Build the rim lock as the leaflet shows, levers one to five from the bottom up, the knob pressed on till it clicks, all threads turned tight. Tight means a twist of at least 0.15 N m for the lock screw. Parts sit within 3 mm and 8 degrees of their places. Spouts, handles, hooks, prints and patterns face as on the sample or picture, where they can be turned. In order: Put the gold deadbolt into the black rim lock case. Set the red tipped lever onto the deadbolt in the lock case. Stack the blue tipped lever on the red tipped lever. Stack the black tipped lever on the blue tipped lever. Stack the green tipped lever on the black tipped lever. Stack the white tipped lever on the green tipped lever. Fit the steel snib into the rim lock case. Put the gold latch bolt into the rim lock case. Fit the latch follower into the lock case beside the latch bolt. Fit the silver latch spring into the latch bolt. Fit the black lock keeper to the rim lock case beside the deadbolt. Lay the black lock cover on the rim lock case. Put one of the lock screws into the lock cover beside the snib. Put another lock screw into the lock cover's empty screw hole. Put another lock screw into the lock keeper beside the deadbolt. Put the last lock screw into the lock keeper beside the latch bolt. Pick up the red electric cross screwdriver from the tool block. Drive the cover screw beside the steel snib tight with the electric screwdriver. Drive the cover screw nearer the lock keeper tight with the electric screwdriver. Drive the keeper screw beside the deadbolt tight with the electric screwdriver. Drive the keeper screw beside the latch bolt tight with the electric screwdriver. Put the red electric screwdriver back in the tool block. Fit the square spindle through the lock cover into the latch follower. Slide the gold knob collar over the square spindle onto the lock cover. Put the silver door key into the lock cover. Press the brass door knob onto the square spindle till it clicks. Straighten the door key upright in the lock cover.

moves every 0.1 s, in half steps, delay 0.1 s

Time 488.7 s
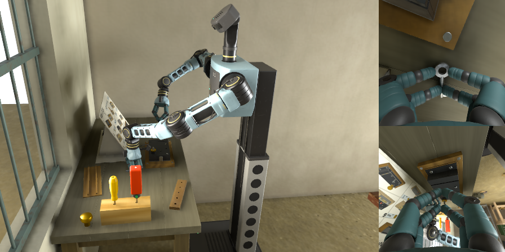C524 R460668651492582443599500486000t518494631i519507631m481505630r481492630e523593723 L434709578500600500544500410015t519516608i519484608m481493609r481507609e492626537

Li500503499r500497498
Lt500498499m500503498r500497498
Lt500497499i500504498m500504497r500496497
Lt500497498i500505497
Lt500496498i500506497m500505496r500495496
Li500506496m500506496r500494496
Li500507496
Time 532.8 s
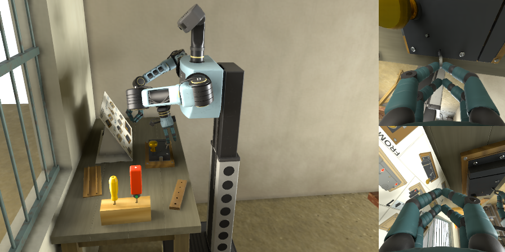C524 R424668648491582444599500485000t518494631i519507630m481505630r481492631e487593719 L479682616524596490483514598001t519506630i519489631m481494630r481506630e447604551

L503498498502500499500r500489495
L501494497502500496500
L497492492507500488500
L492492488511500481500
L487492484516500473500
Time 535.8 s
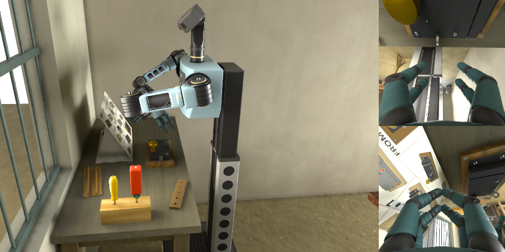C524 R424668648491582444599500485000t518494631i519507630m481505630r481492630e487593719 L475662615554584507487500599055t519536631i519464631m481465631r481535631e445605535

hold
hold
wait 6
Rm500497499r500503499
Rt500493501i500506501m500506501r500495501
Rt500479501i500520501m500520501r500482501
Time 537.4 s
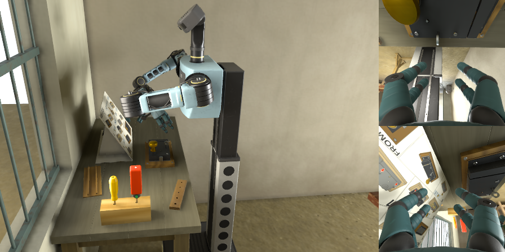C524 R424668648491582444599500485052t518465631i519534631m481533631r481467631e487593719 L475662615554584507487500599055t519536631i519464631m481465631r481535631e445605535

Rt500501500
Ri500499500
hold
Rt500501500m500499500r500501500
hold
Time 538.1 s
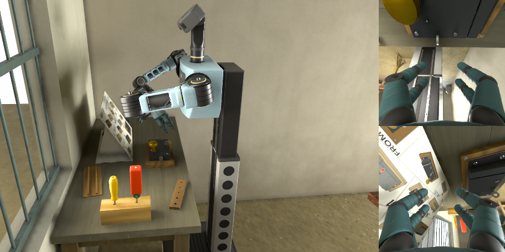C524 R424668648491582444599500485050t518467631i519534631m481533631r481467631e487593719 L475662615554584507487500599055t519536631i519464631m481465631r481535631e445605535

hold
hold
hold
hold
hold
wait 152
done
